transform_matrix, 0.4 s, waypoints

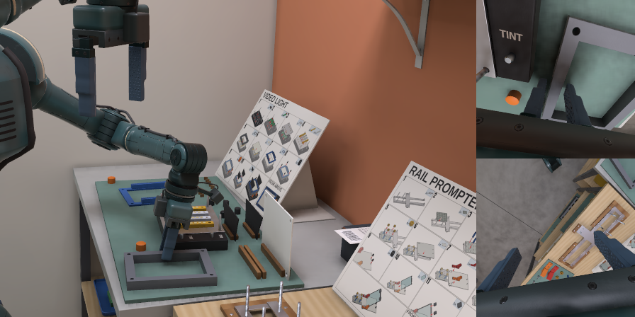R 333 -270 444, 0 0 -100, 43 90 0, 110. L 392 172 33, -21 -3 -98, 15 -99 0, 28. Base. Camera 431 -1147 620, 8 96 -28, 100 -7 4
right matrix: -0.905 0.426 0.003 0.333 0.426 0.905 -0.003 -0.270 -0.004 -0.001 -1.000 0.444; gripper: 0.110
left matrix: 0.968 0.147 -0.205 0.392 0.143 -0.989 -0.032 0.172 -0.208 0.002 -0.978 0.033; gripper: 0.028
base: 0.000 0.000 0.000

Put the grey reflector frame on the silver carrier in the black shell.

right matrix: -0.905 0.425 0.003 0.333 0.425 0.905 -0.005 -0.270 -0.005 -0.004 -1.000 0.444
left matrix: 0.970 0.147 -0.191 0.392 0.143 -0.989 -0.034 0.172 -0.194 0.006 -0.981 0.033; gripper: 0.000
